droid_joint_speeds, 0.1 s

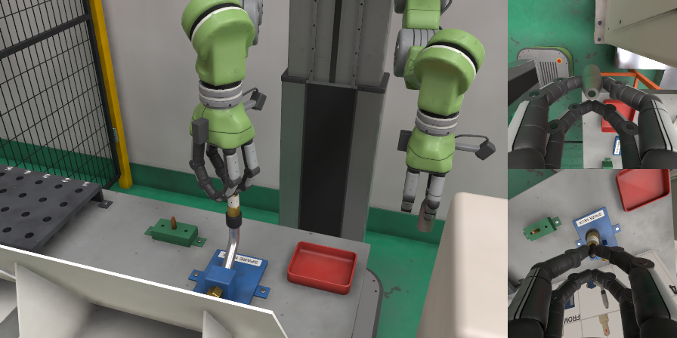R joints -17 13 68 29 123 143 72, 569 -47 191, 0 -1 -100, 35 94 -1, 4, tips 19 -9 146, 18 10 146, -18 4 146, -18 -6 145. L joints 8 -32 78 68 118 150 -69, 429 246 127, 0 0 -100, 100 0 0, 19, tips 18 16 145, 18 -19 145, -18 -4 145, -18 5 145. Torso joints 818. Base. Camera 1146 204 627, -80 -28 -54, -33 95 -1

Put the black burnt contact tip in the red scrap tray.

[-0.06, 0.05, 0.20, -0.39, 0.23, -0.26, -1.88, 1.00, 0.000, 0.000, 0.000, 0.000, 0.000, 0.000, 0.000, 0.000, 0.000, 0.000, 0.000, 0.000, 0.00, 0.00, 0.00, 0.00, 0.00, 0.00, 0.00, 0.97, 0.000, 0.000, 0.000, 0.000, 0.000, 0.000, 0.000, 0.000, 0.000, 0.000, 0.000, 0.000, 0.000, 0.000, 0.000, 0.00]
